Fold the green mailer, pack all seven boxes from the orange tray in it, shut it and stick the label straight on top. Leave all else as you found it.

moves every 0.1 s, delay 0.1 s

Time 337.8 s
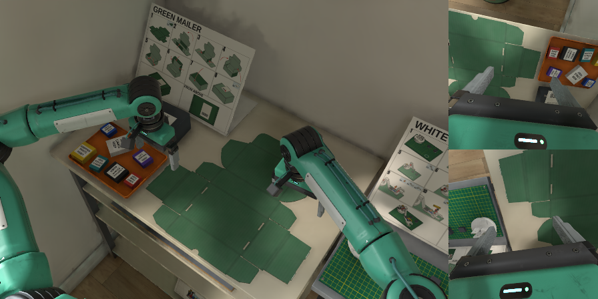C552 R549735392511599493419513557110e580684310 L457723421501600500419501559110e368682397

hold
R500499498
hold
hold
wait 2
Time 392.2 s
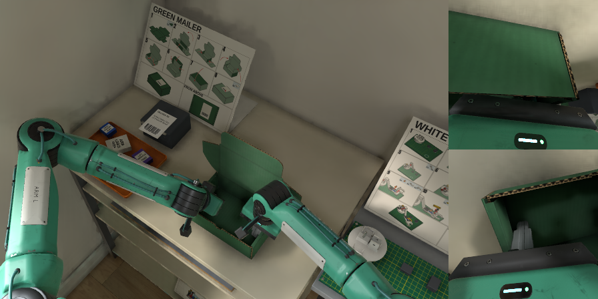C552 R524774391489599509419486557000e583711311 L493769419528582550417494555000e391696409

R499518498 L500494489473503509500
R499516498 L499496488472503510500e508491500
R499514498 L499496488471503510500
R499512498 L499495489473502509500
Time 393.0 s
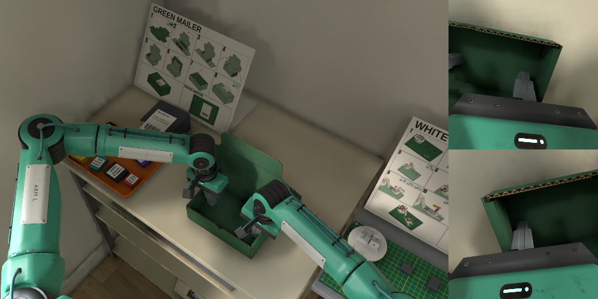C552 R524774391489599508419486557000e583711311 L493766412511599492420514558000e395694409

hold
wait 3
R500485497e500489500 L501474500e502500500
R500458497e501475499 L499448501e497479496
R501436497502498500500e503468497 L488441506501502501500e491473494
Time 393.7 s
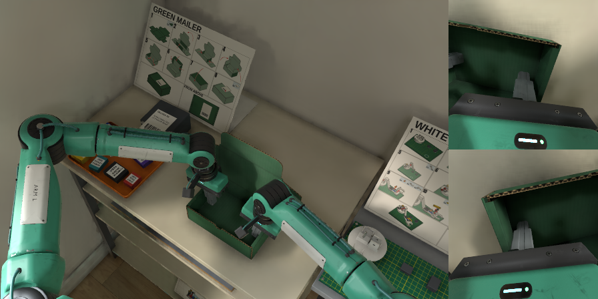C552 R524770391489599507419487557000e583706311 L493759413511599492420514558000e394691408

R504436492503493500500e505471493 L475450512502505502500e483480493
R512451486505481500500e514482483 L461471522503507504500e474493493
R520469480509470501500e523495473 L452490530504508505500e468502492
R524482478512465502500e528505466 L448500533504508505500e466506491
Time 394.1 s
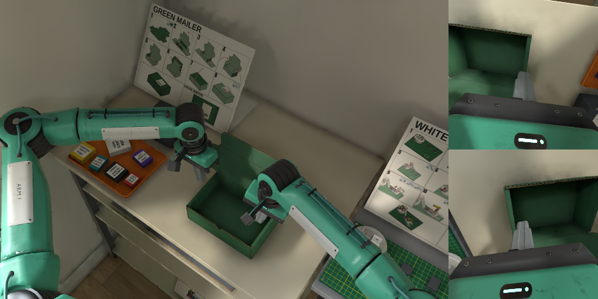C552 R527747387487598511410483540000e590697303 L480742420507600495424509565000e383686405

R525487478513464502500 L447501533504509505500e469508491
R525489482515465501500 L447501534503510504500e470508490
R525490486518466501500 L448503535502510503500e473509490
R526490489519467502500 L449503538502510502500e475510490
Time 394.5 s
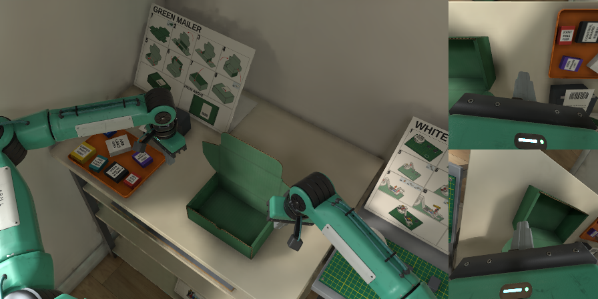C552 R538741380475595522404478485000e601702288 L457743435502600499433502575000e368689400

R527490492520467503500 L451503538501510501500e479510491
R527490499521468503500 L451503538501511501500e484509493
R527491509521469502500 L451504538501511501500e487507494
R527492529519473500500 L451504539501511501500e490506495
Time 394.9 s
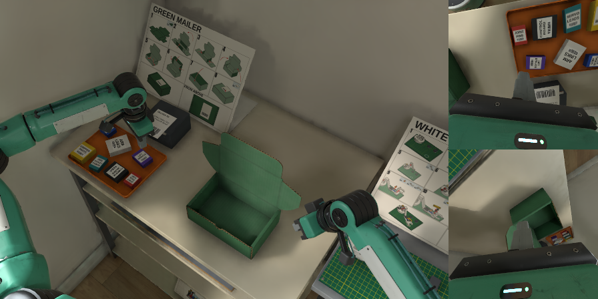C552 R549737378458585532423486437000e607711276 L436744451500600500446500584000e360693395

R524495543516479499500 L453508537500510500500e494505497
R513497532509488499500 L463524530500508500500
R504499511 L475536519501506501500
L487526507501503501500
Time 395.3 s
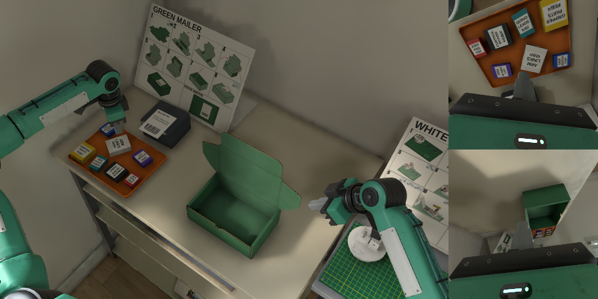C552 R557735392449579535442499418000e603714284 L418752465501600499458501591000e357697394

R500499497501501500500 L496508501
hold
hold
hold
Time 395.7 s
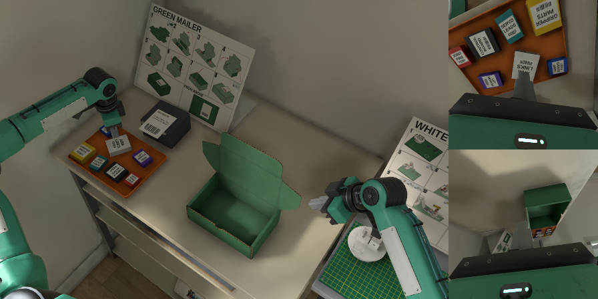C552 R557735391450579536442500419000e603714283 L416756467500600500459500591000e357698394

R500499499
hold
R501498498 L501498497
hold
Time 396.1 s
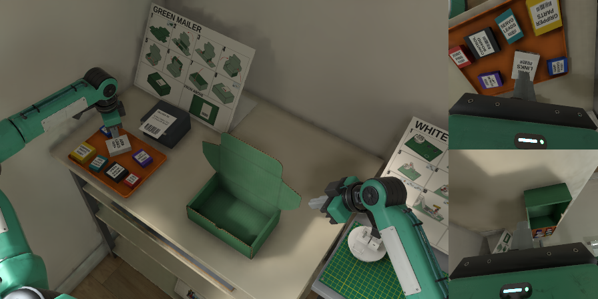C552 R557735392450579536442500419000e603714283 L416757467500600500459500591000e357698394

hold
hold
L500499499500500500540
L500499499500500500540
L500499499500500500540
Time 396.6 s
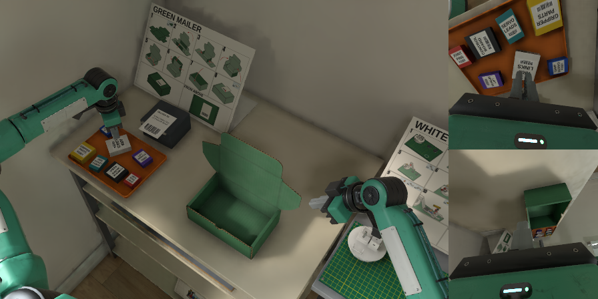C552 R557735392450579536442500419000e603714283 L416757467500600500459500591027e357698394

R500499498 L500498499500500500540
L500498498500500500524
hold
L500499499
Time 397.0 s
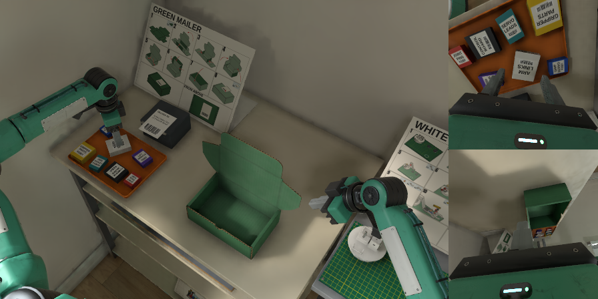C552 R557735391450579536442500419000e603714283 L416756466500600500459500591069e357698394

hold
L501509500
L501526503501501500500
L500535503
L499532501
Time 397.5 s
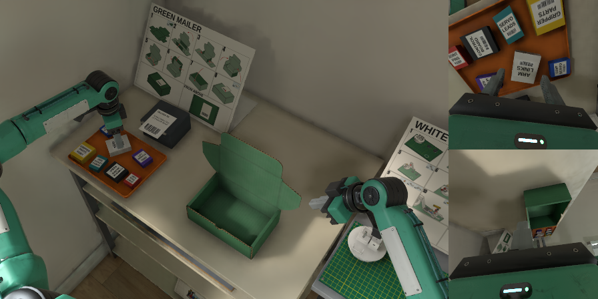C552 R557735391450579536442500419000e603714283 L417764468500600500460500592069e358700395

L500520499500500500500
R500499498
L501500499
hold
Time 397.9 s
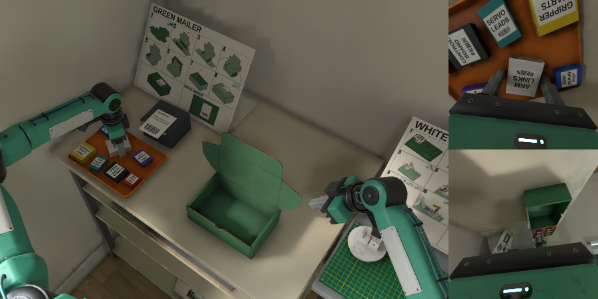C552 R557735391450579536442500419000e603714283 L416771468500600500460500592069e359702396

hold
L500498498500500500460
L500498498500500500460
L500498499500500500460
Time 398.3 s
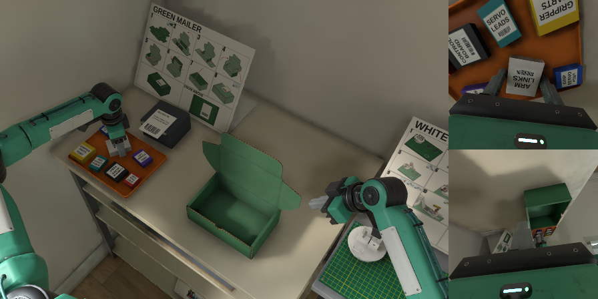C552 R557735391450579536442500419000e603714283 L416771468500600500460500592055e359702396

L500499499500500500490
L500484499500500500490e502494501
L500458499500500500490e500488499
L505440495501499500500e501483499
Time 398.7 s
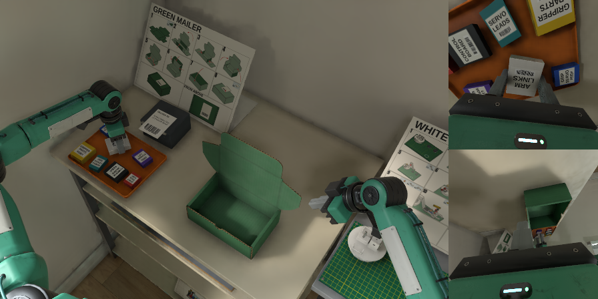C552 R557735392450579536442500419000e603714283 L416764468500600500460500592054e358699395

L513439488500497500500
L525452479500495500500
L538473467500492500500
L547488459500489500500
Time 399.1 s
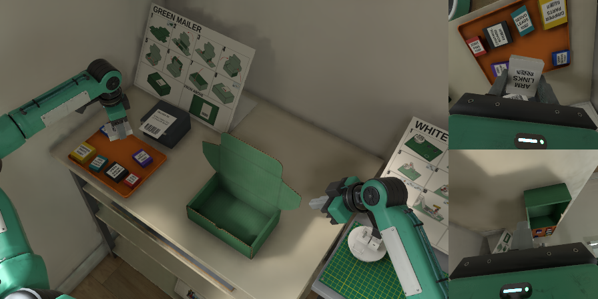C552 R557735391450579536442500419000e603714283 L426745460500600501453499588054e359694395

L550495457500489500500e515492508
L550496457499489500500e520490510
L551497456499489500500e523490511
L551497457500489499500e527491512
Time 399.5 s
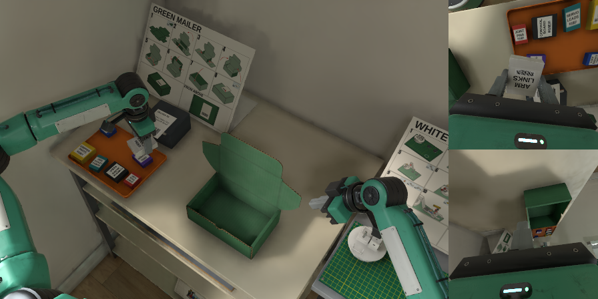C552 R557735391450579536442500419000e603714283 L448743442499600500439499579054e365691398

L553498459500490499500e533489513
L554498461500492499500e539489514
L556498464500493500500e544489514
L556499465500494500500e548490513
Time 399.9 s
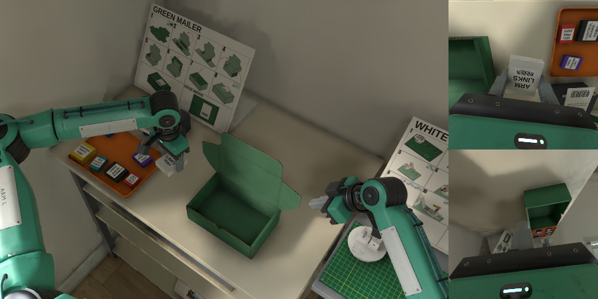C552 R557735391450579536442500419000e603714283 L471743427499600501429499571054e380686404

L556500465500494499500e552491511
L556499465500495499500e553490508
L556498466500495499500e556490505
L556498466500494499500e557492502
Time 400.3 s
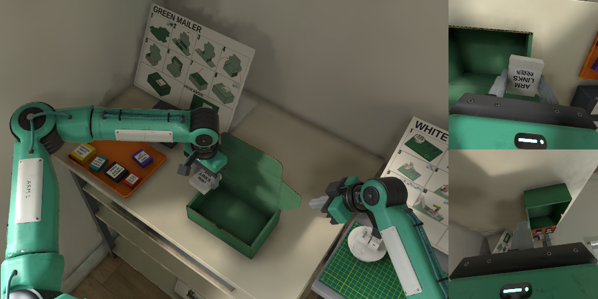C552 R557735391450579536442500419000e603714283 L495743412499600501424499565054e402681407

L556499466500494499500e559494499
L550509469500495499500
L538527476500496500500
L523530485
